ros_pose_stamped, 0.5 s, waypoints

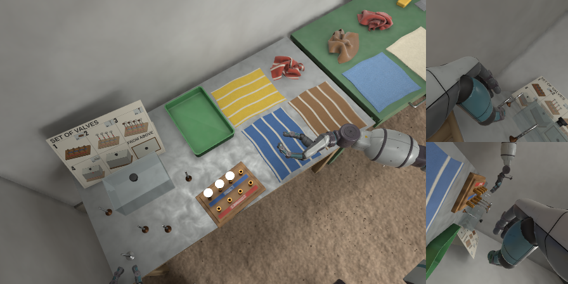R 798 -221 174, 88 47 -1, -47 88 0, 41, tips 21 27 153, 30 88 155, 6 89 154. L 763 592 91, 88 -44 -17, -45 -89 -9, 34, tips 21 -31 153, 30 -85 155, 5 -85 154. Base. Camera 526 261 1268, 37 -20 -91, -58 -81 -6
right_pose: {position: {x: 0.7975, y: -0.2214, z: 0.1739}, orientation: {x: -0.170, y: 0.689, z: 0.172, w: 0.683}}
right_gripper: {position: 0.0410}
right_thumb: {thumb_x: 0.0212, thumb_y: 0.0269, thumb_z: 0.1530}
right_index: {index_x: 0.0302, index_y: 0.0880, index_z: 0.1550}
right_middle: {middle_x: 0.0056, middle_y: 0.0887, middle_z: 0.1542}
left_pose: {position: {x: 0.7634, y: 0.5920, z: 0.0911}, orientation: {x: 0.736, y: -0.207, z: 0.634, w: 0.118}}
left_gripper: {position: 0.0339}
left_thumb: {thumb_x: 0.0211, thumb_y: -0.0306, thumb_z: 0.1529}
left_index: {index_x: 0.0295, index_y: -0.0850, index_z: 0.1547}
left_middle: {middle_x: 0.0054, middle_y: -0.0849, middle_z: 0.1542}
base: {forward: 0.0000, left: 0.0000, turn_left: 0.000}

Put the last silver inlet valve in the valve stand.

right_pose: {position: {x: 0.7976, y: -0.2216, z: 0.1738}, orientation: {x: -0.170, y: 0.689, z: 0.172, w: 0.684}}
right_gripper: {position: 0.0414}
right_thumb: {thumb_x: 0.0211, thumb_y: 0.0270, thumb_z: 0.1530}
left_pose: {position: {x: 0.8000, y: 0.5920, z: 0.0472}, orientation: {x: 0.729, y: -0.161, z: 0.649, w: 0.144}}
left_gripper: {position: 0.0338}
left_thumb: {thumb_x: 0.0216, thumb_y: -0.0302, thumb_z: 0.1529}
left_index: {index_x: 0.0295, index_y: -0.0854, index_z: 0.1546}
left_middle: {middle_x: 0.0058, middle_y: -0.0854, middle_z: 0.1544}
